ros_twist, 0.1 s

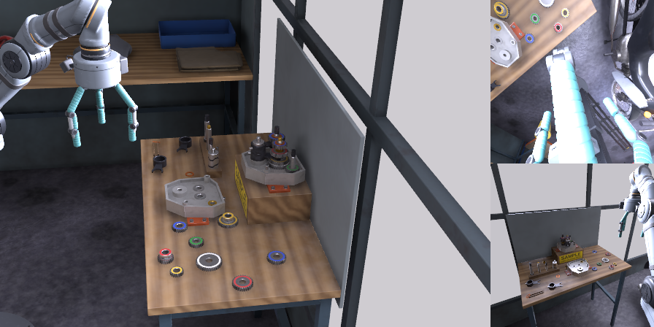R 489 -333 340, 0 0 -100, 0 -100 0, 128. Base. Camera 457 -1686 1020, 23 84 -49, 97 -26 2

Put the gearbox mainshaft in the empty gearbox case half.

twist: {linear: {x: 0.000, y: 0.000, z: 0.000}, angular: {x: 0.00, y: 0.00, z: 0.00}}
gripper: {position: 0.128}
cmd_vel: {linear: {x: 0.248, y: -0.013}, angular: {z: -0.22}}
